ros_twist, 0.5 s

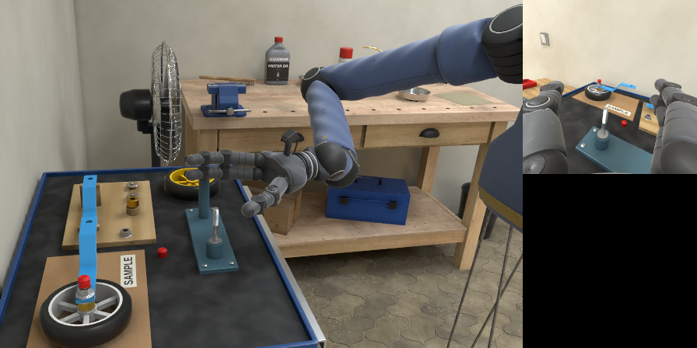R 727 -140 146, 92 38 3, 38 -92 6, 152, tips 0 -89 178, 15 85 180, -15 85 180. Camera 910 666 531, -27 -87 -40, -96 28 5

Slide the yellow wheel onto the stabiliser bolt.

twist: {linear: {x: 0.001, y: -0.007, z: 0.013}, angular: {x: -0.04, y: 0.09, z: 0.14}}
gripper: {position: 0.149}
thumb: {thumb_x: 0.000, thumb_y: 0.008, thumb_z: -0.002}
index: {index_x: 0.000, index_y: -0.005, index_z: -0.002}
middle: {middle_x: 0.000, middle_y: -0.006, middle_z: -0.002}
